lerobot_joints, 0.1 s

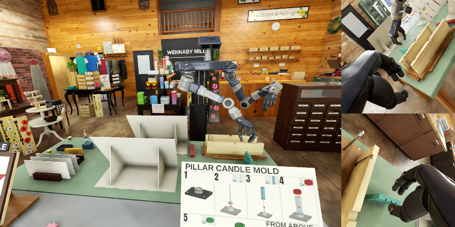R joints 23 88 -112 64 80 -31 -2, 663 -93 1001, 23 -20 -95, 66 75 0, 25, tips 15 27 124, 23 67 126, 7 66 125, -10 40 66, -21 39 60. L joints 61 36 -36 95 80 -98 -55, 461 262 1091, 17 -30 -94, -47 81 -34, 26, tips 15 -26 124, 24 -67 125, 6 -67 126, -10 -40 66, -21 -39 59. Torso joints 698. Base. Camera 1339 -761 1446, -91 28 -30, 31 95 -3
{"right_j1.pos": 22.9, "right_j2.pos": 87.6, "right_j3.pos": -112.0, "right_j4.pos": 64.3, "right_j5.pos": 80.3, "right_j6.pos": -30.6, "right_j7.pos": -2.4, "right_grip.pos": 26, "right_thumb_x.pos": 15.2, "right_thumb_y.pos": 26.7, "right_thumb_z.pos": 124.4, "right_index_x.pos": 23.4, "right_index_y.pos": 66.6, "right_index_z.pos": 125.6, "right_middle_x.pos": 6.6, "right_middle_y.pos": 66.2, "right_middle_z.pos": 125.3, "right_ring_x.pos": -9.7, "right_ring_y.pos": 40.4, "right_ring_z.pos": 66.4, "right_little_x.pos": -21.0, "right_little_y.pos": 38.7, "right_little_z.pos": 59.7, "left_j1.pos": 61.2, "left_j2.pos": 36.5, "left_j3.pos": -35.8, "left_j4.pos": 95.2, "left_j5.pos": 80.1, "left_j6.pos": -98.0, "left_j7.pos": -54.9, "left_grip.pos": 27, "left_thumb_x.pos": 14.7, "left_thumb_y.pos": -26.5, "left_thumb_z.pos": 124.3, "left_index_x.pos": 23.8, "left_index_y.pos": -67.4, "left_index_z.pos": 125.4, "left_middle_x.pos": 6.2, "left_middle_y.pos": -67.2, "left_middle_z.pos": 125.7, "left_ring_x.pos": -10.0, "left_ring_y.pos": -40.5, "left_ring_z.pos": 65.8, "left_little_x.pos": -21.0, "left_little_y.pos": -39.3, "left_little_z.pos": 59.4, "t1.pos": 697.5, "forward.pos": 0.0, "left.pos": 0.0, "turn_left.pos": 0.0}

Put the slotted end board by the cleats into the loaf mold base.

{"right_j1.pos": 22.2, "right_j2.pos": 82.1, "right_j3.pos": -107.0, "right_j4.pos": 56.1, "right_j5.pos": 90.9, "right_j6.pos": -30.1, "right_j7.pos": -27.9, "right_grip.pos": 26, "right_thumb_x.pos": 15.1, "right_thumb_y.pos": 26.8, "right_thumb_z.pos": 124.4, "right_index_x.pos": 23.4, "right_index_y.pos": 66.6, "right_index_z.pos": 125.6, "right_middle_x.pos": 6.6, "right_middle_y.pos": 66.9, "right_middle_z.pos": 125.2, "right_ring_x.pos": -9.7, "right_ring_y.pos": 40.5, "right_ring_z.pos": 66.4, "right_little_x.pos": -20.7, "right_little_y.pos": 38.7, "right_little_z.pos": 59.7, "left_j1.pos": 61.2, "left_j2.pos": 36.4, "left_j3.pos": -35.8, "left_j4.pos": 95.2, "left_j5.pos": 80.1, "left_j6.pos": -98.0, "left_j7.pos": -54.9, "left_grip.pos": 27, "left_thumb_x.pos": 14.7, "left_thumb_y.pos": -26.1, "left_thumb_z.pos": 124.4, "left_index_x.pos": 23.7, "left_index_y.pos": -67.7, "left_index_z.pos": 125.1, "left_middle_x.pos": 6.2, "left_middle_y.pos": -67.1, "left_middle_z.pos": 125.7, "left_ring_x.pos": -10.1, "left_ring_y.pos": -40.5, "left_ring_z.pos": 66.0, "left_little_x.pos": -20.6, "left_little_y.pos": -39.4, "left_little_z.pos": 59.8, "t1.pos": 697.5, "forward.pos": 0.1, "left.pos": 0.0, "turn_left.pos": 0.0}
